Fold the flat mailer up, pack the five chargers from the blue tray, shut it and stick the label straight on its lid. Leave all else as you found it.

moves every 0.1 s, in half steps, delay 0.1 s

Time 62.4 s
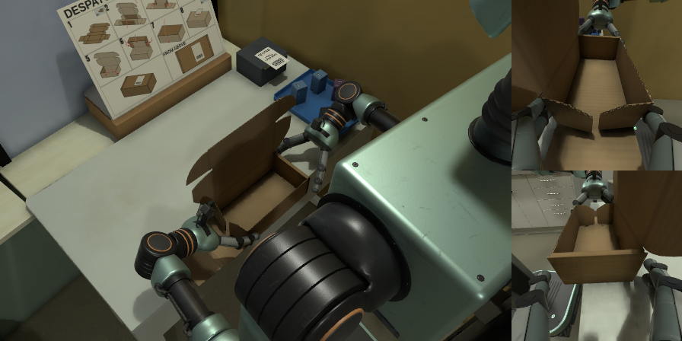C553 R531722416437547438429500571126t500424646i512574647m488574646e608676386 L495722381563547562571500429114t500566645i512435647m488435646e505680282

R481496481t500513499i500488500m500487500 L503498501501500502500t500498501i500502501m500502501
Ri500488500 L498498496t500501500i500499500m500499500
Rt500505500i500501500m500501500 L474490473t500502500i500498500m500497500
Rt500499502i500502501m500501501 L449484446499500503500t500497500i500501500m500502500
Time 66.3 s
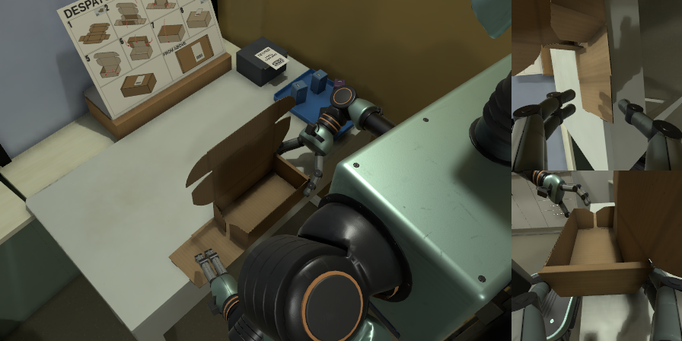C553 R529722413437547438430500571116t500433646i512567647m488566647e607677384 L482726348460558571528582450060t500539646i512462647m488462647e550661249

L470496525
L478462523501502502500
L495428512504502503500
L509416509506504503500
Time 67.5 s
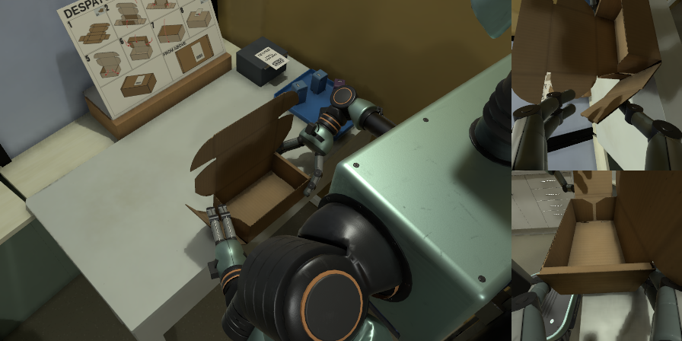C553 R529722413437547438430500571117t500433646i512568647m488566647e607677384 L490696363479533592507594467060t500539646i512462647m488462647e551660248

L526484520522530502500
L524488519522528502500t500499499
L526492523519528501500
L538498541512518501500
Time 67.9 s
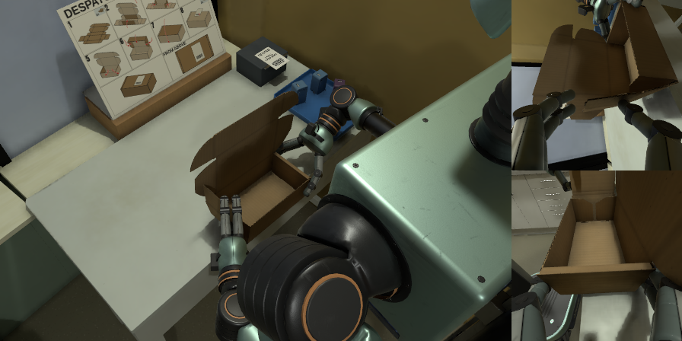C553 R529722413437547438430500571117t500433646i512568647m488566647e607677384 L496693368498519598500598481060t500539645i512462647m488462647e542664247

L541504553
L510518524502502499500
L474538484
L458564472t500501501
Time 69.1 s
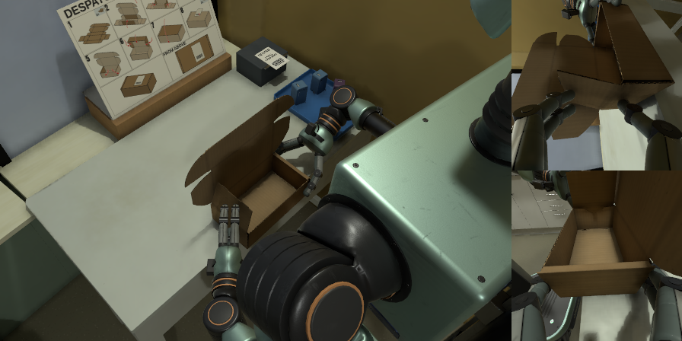C553 R529722413437547438429500571117t500433646i512567647m488566647e607677384 L494709371502521598500598479056t500537646i512463647m488464647e536669253

R502498499 L499510516467510502500t500495500i500505500m500505500
L496510514467516502500t500498500i500502500m500502500
L496510509471522504500t500494499i500505499m500504499
L496508509471524504500t500492498i500508499m500507499
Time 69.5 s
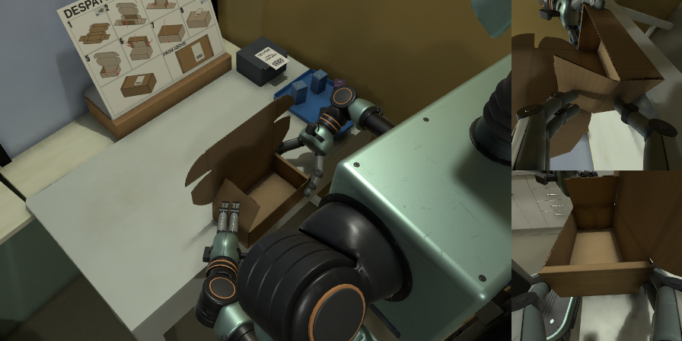C553 R529722413437547438430500571117t500433646i512567647m488566647e607677384 L494712374511542590495591458048t500532646i512466647m488468647e532673258

L498506510470524507500t500492498
L499504512470524507500t500503500i500502500m500499500
L499504512471522506500
L499504512472522508500
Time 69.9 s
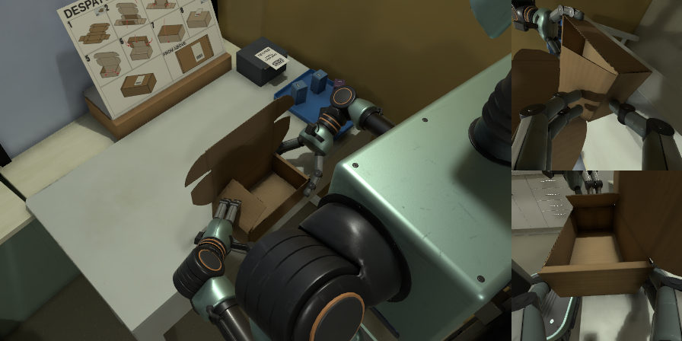C553 R529722413437547438430500571117t500433646i512567647m488566647e607677384 L493713376523560576483580442042t500530645i512470646m488471646e526677267

L500504509478528509500t500502501i500499500
L500504509484532508500
L501506506484532508500i500499500
L503506505481530510500
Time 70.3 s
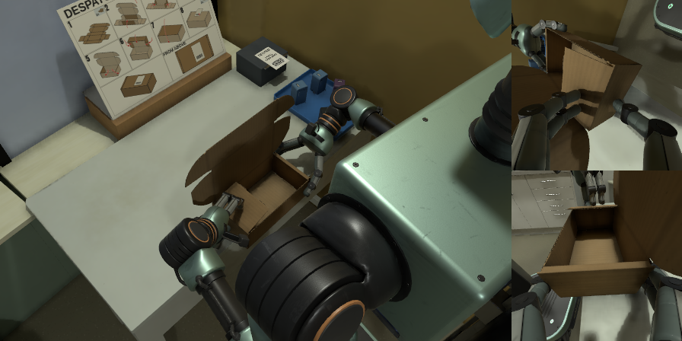C553 R529722413437547438430500571117t500433646i512567647m488566647e607677384 L493715378533572561466570437046t500532645i512469646m488469646e521680278

L504508507480528513500
L504508507481528515500
L505510506479526516500m500500501
L505508504481524515500
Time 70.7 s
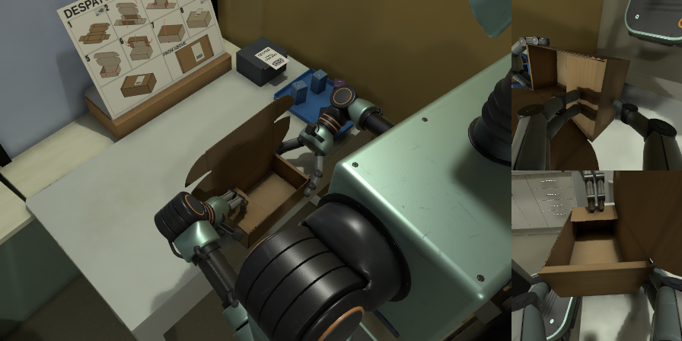C553 R529722413437547438429500571117t500433646i512567647m488566647e607677384 L494717379536583543446556437046t500532645i512468646m488469646e521681291

L504504503488516511500
hold
hold
L499500498
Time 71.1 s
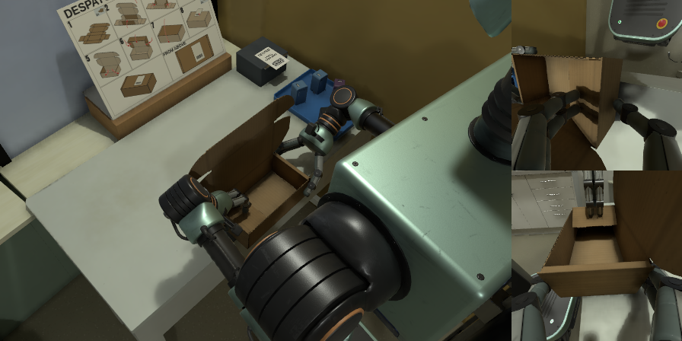C553 R529722413437547438429500571117t500433646i512567647m488566647e607677384 L494718379535587536439550438046t500532645i512468646m488469647e523680297

Lt500498500i500504500
L499502498498500501500t500497500i500502500m500503500
L495504496496500502500t500494499i500504500m500505499
L495506496i500503499
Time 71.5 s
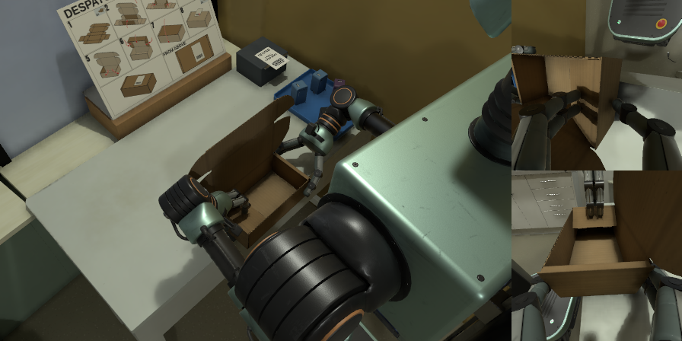C553 R529722413437547438429500571117t500433646i512567647m488566647e607677384 L494719379535587535439549438042t500529645i512470647m488470647e522680297

L495504494t500495499i500505499m500506499
L495502494t500496499i500505499m500506499
L495502494m500506499
L496502493t500498500i500504500m500506499
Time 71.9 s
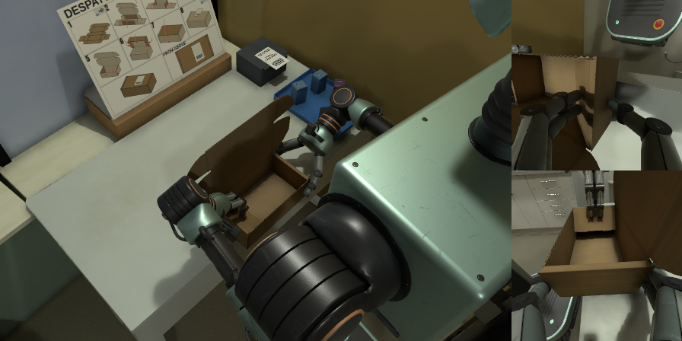C553 R529722413437547438429500571117t500433646i512567647m488566647e607677384 L493720378534587534439549437034t500524644i512472646m488472647e521680296

L496502493t500498500i500504500
L496502493t500497500i500505500m500506499
L496502493t500497500i500505499m500507499
L496502493t500496499i500506499m500507499
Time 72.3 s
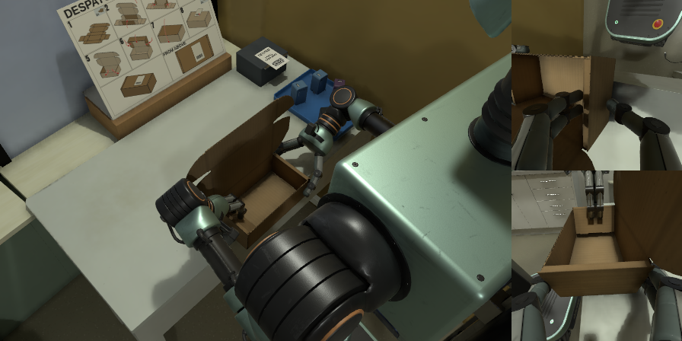C553 R529722413437547438429500571117t500433646i512567647m488566647e607677384 L492720378534587535439549437029t500521644i512474646m488475646e520680295

L497502495m500507499
L498502496t500496499i500507499m500507499
L498502496t500499500i500504499m500505499
Lt500497500i500504499m500505499
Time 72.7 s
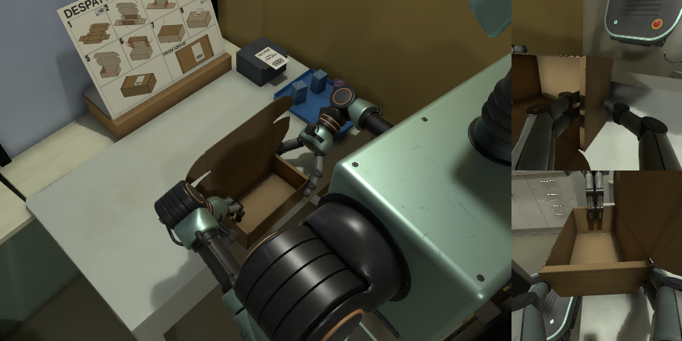C553 R529722413437547438429500571117t500433646i512567647m488566647e607677384 L492721377534587535439549437022t500517643i512478646m488478646e520681294

L497502495502500499500t500498499i500504498m500505498
L497502495508500494500t500495499i500507498m500508498
L496502493513500486500
L495502491518500482500i500507499
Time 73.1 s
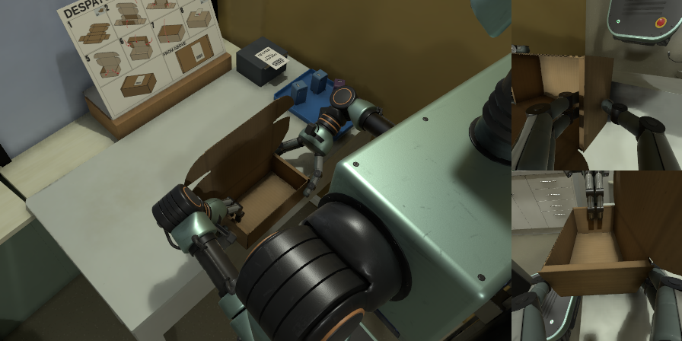C553 R529722413437547438429500571117t500433646i512567647m488566647e607677384 L492721377538584539441555440017t500514643i512480645m488480646e516681291

L496502493518500482500t500498500i500506499m500507499
L498502496513500486500t500497499i500506499
L501500497508500494500m500508498
Li500507499
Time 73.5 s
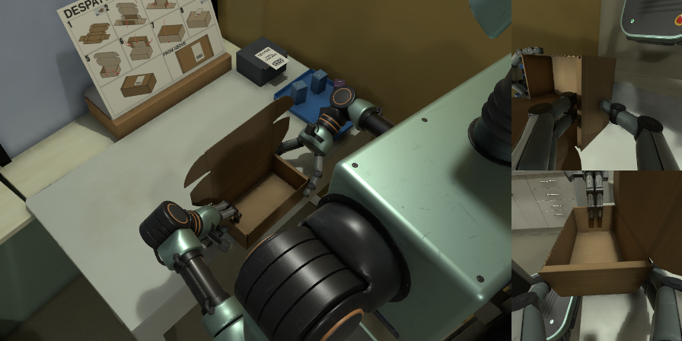C553 R528722413437547438429500571117t500433646i512567647m488566647e607677384 L491721377546576546447565446015t500513643i512480646m488481646e511681285

L501500497502500499500i500507498
hold
hold
L503500501492500506500
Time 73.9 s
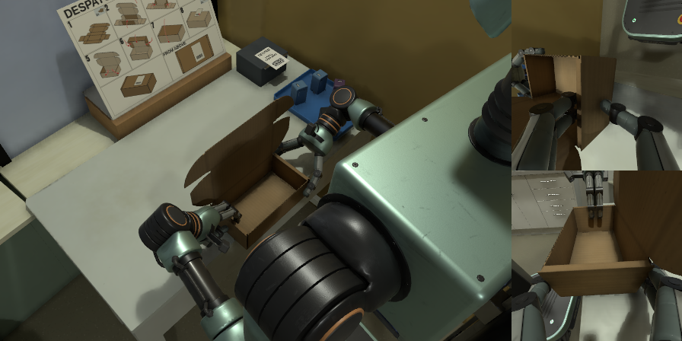C553 R529722413437547438429500571117t500433646i512567647m488566647e607677384 L491721377546576547447566446015t500513643i512481646m488481646e511681285

L505498502483500516500
L506496503479500520500t500497500i500507498m500508498
L506498503479498520500
L505498502t500496499i500505499m500506499
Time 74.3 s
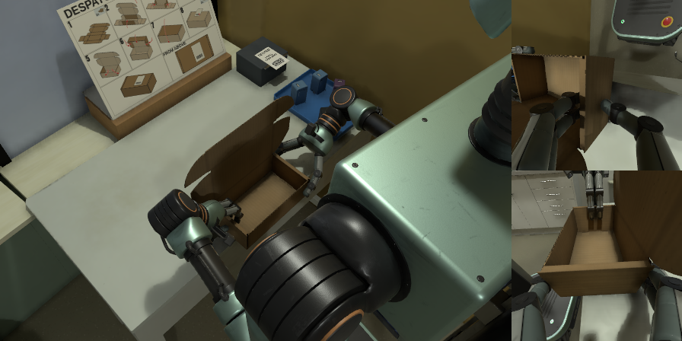C553 R529722413437547438429500571117t500433646i512567647m488566647e607677384 L492721377536586537440551438014t500514643i512483645m488483646e519681293

L503500501496500505500t500494498i500505499
L498502496504502495500
L497502495511500490500
L497500495513500486500m500506498
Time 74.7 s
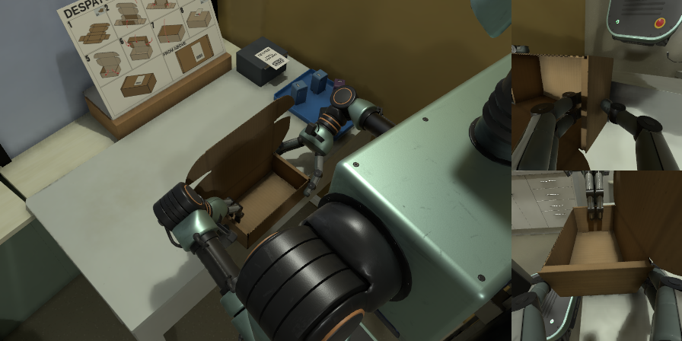C553 R529722413437547438429500571117t500433646i512567647m488566647e607677384 L492721377537585538441553439014t500513644i512482646m488482647e518681292

L497500495513500486500i500506498m500507498
L497498495515500485500
L497498495513500486500i500507498
L500498496509500491500m500508497
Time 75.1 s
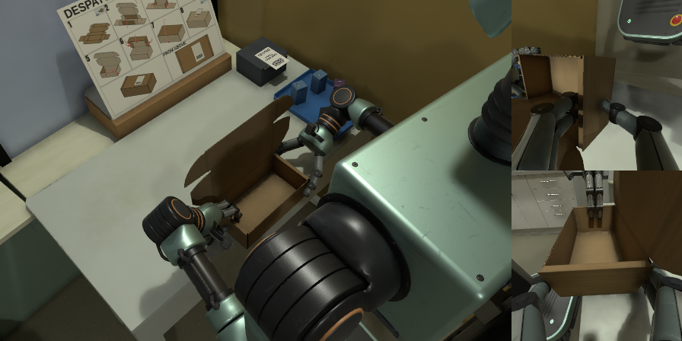C553 R529722413437547438429500571117t500433646i512567647m488566647e607677384 L492721377545577545446564445014t500513643i512481647m488482647e512681286

L501496497
L501496497
hold
hold
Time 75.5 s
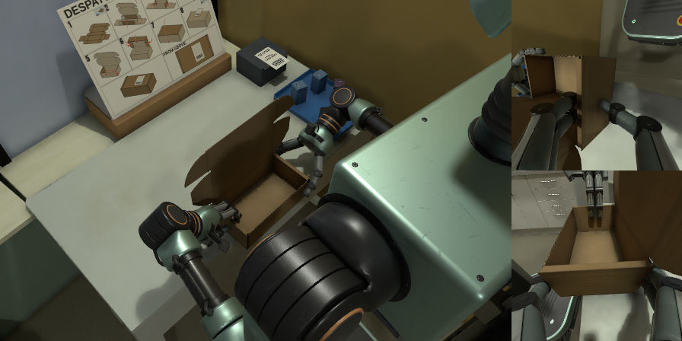C553 R529722413437547438429500571116t500433646i512567647m488566647e607677384 L492721377546576546447565446014t500513643i512481647m488482647e511681285

L505492504495500507500t500497499i500506498m500507498
L509488509487500514500t500499499i500502499m500502499
L511488508484500517500t500501500i500499500m500499500
L510492506484498517500t500501500i500497500m500497500
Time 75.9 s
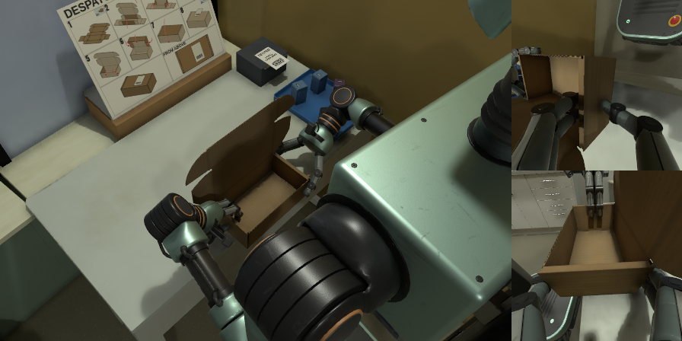C553 R529722414437547438429500571117t500433646i512567647m488566647e607677384 L492720378539583540442556441015t500514643i512482646m488482647e517681291

L506496503484498517500t500502500i500495500m500495500
L504496503483500516500t500499500i500499500m500499500
L503498501t500500499i500498500m500498500
L502500499496500505500t500503501i500503500m500503499
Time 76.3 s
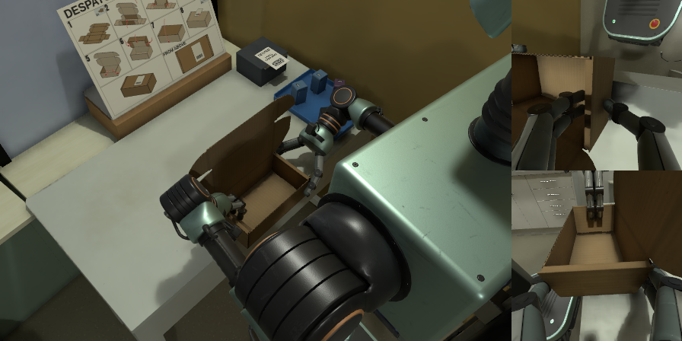C553 R529722413437547438429500571117t500433646i512567647m488566647e607677384 L493719378531590532437544436022t500517644i512478647m488478647e524680298

L500502496t500499500i500503499m500504499
L498500496500500500500t500495499i500506498m500507498
L498502496t500491497i500506498m500507498
L498502496
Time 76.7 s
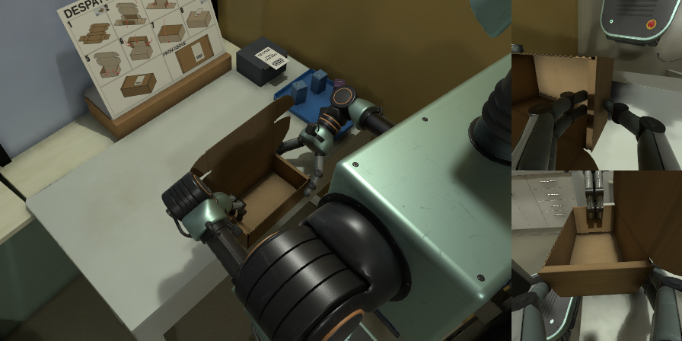C553 R529722413437547438429500571117t500433646i512567647m488566647e607677384 L493720378530590531437543435017t500516644i512482646m488482646e524680298

L498502496t500493498i500504499m500505499
L498500496i500504499m500504499
L497500495t500495499m500505499
L497500495i500505499
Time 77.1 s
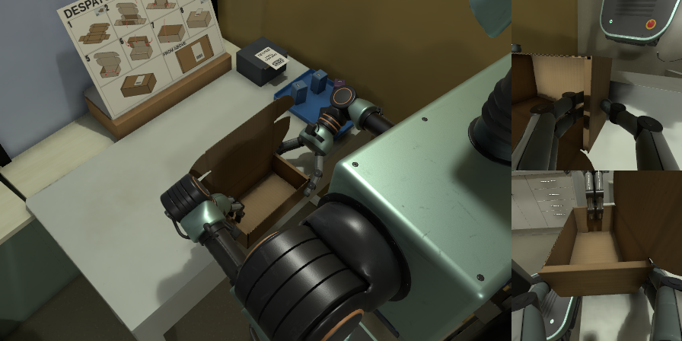C553 R529722413437547438430500571117t500433646i512567647m488566647e607677384 L492721377530590531437543435013t500513643i512483645m488483646e523680297

Lt500495498m500506498
L500500496502500499500i500506499m500507498
L498500496508500494500
L497500495513500486500
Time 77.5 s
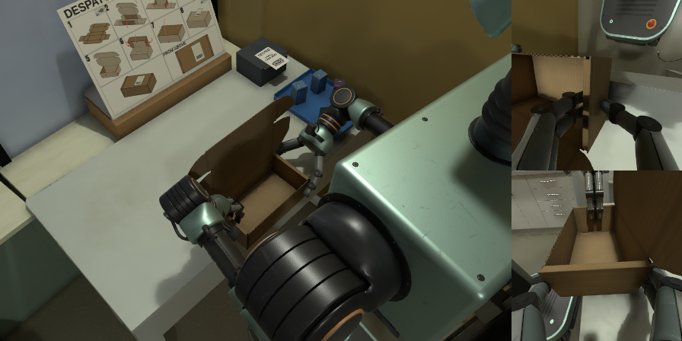C553 R529722413437547438429500571116t500433646i512567647m488566647e607677384 L492721377532589533438546437013t500513643i512483646m488483646e522680296

L497500495518500482500
L497500495519500481500
L497500495519500481500i500507498
L497500495518500484500t500496499
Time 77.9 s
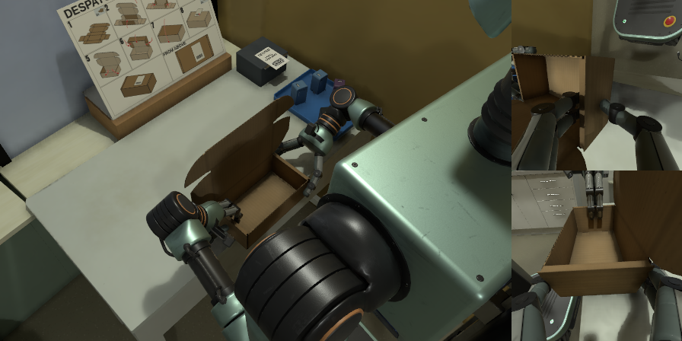C553 R529722413437547438429500571117t500433646i512567647m488566647e607677384 L492721377541581542444559442013t500512643i512482647m488482647e515681289

L498498496512500489500
hold
hold
hold
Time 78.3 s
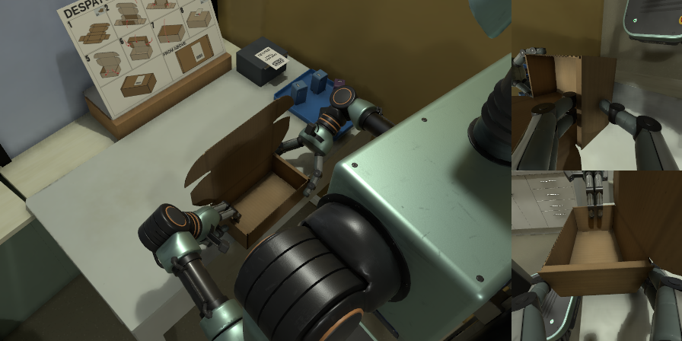C553 R529722413437547438429500571117t500433646i512567647m488566647e607677384 L491721377546575547448566446013t500512643i512482647m488482647e511681284

hold
L505490502494500505500t500498500i500505498m500506498
L511486508487500514500t500499500i500502500m500502500
L511484508484498517500t500501500i500499500m500499500
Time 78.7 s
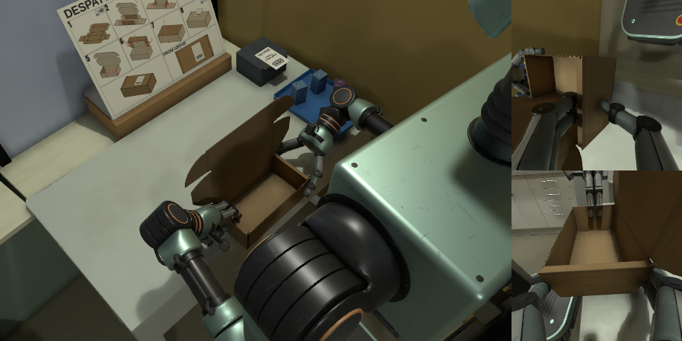C553 R529722413437547438429500571117t500433646i512567647m488566647e607677384 L492720377543579544445561443013t500513643i512482647m488483647e514681288

L507490505484498517500t500502500i500497500m500497500
L505496502483500516500t500503500i500495500m500495500
L503498501483500516500t500498499i500500499m500500499
L503500501489500510500t500503500i500496500m500496500
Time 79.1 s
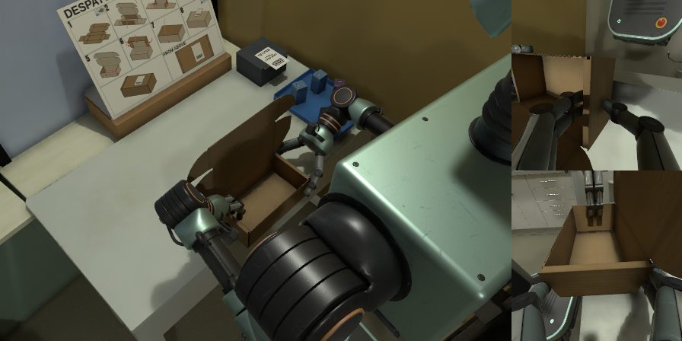C553 R529722413437547438430500571117t500433646i512567647m488566647e607677384 L493719378533588534439547437021t500517644i512478647m488478647e522680296

L502502499496500505500t500501500i500499500m500500499
L500502496t500502500i500499500
L497502495t500503502i500505500m500505500
L496502493t500495499i500507498m500507498
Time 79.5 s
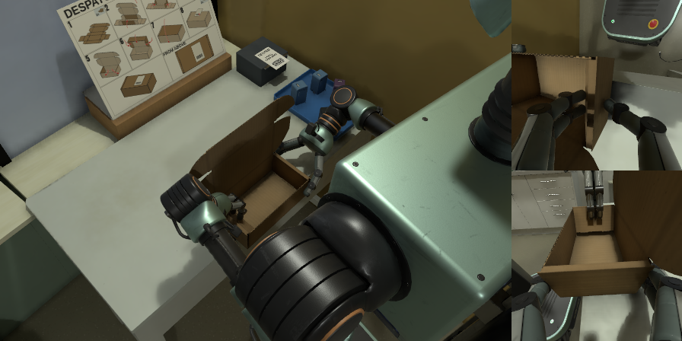C553 R529722413437547438430500571117t500433646i512567647m488566647e607677384 L493720378531589532438545436024t500519644i512478647m488478647e523680297

L496502493t500485494i500514495m500514495
L497502495t500475488i500520492m500520492
L497502495
Lt500482491i500517493m500518493
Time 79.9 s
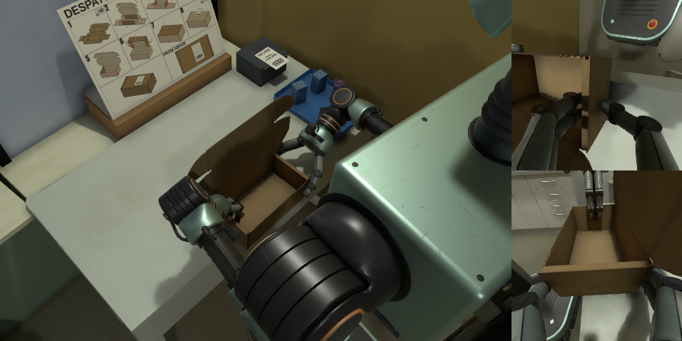C553 R529722413437547438429500571117t500433646i512567647m488566647e607677384 L492720377531589532438545436009t500511642i512485645m488484645e523680296

L497500495i500518493
L497502495
L497502495502500499500t500482491
L497500495506500495500m500518493
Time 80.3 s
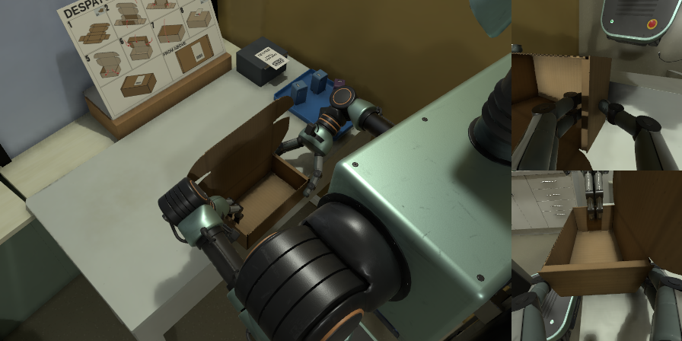C553 R528722413437547438429500571116t500433646i512567647m488566647e607677384 L492721377531589533438545436008t500510642i512485645m488485645e522680296

L495502494513500486500
L494502492517500484500
L494500492517500484500
L497500495511500490500
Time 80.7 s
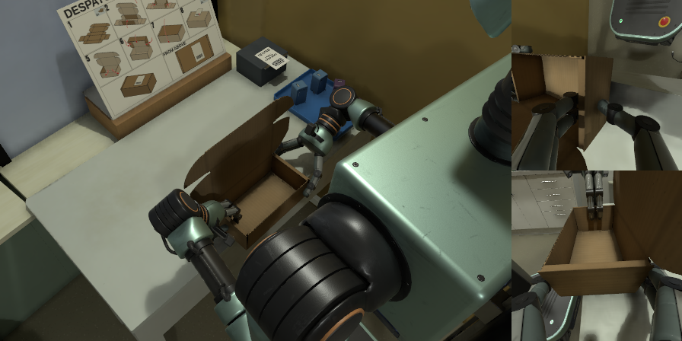C553 R528722413437547438429500571116t500433646i512567647m488566647e607677384 L491721376539582541443557441008t500509642i512484646m488484646e515681288

Lt500485492i500520491m500520491
hold
Rt500507502m500495501
hold
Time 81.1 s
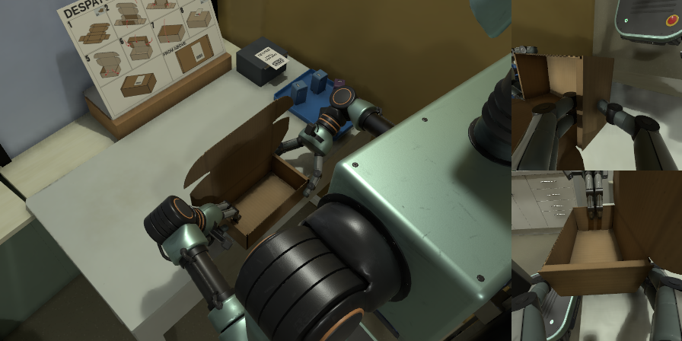C553 R528722413437547438429500571116t500433646i512567647m488566647e607677384 L491721376541581543444559442007t500509642i512484646m488484646e514681287

hold
L501498497t500490495i500515494m500515494
L503496501t500493497i500513495m500513495
L505496502t500495498i500511495m500512495
L503496501t500496499i500511496m500511496
L501498497506500495500t500497499i500508497m500508497
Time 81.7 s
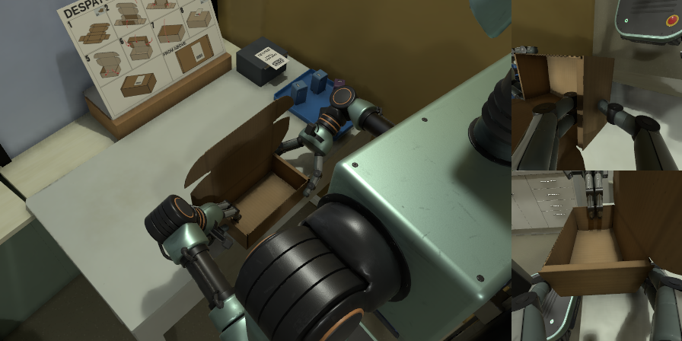C553 R529722413437547438429500571117t500433646i512567647m488566647e607677384 L492721377541581542444559442006t500510642i512486645m488486645e515681288

L496500493511500487500t500495499
L495502491511500487500t500496499
hold
Lt500498500
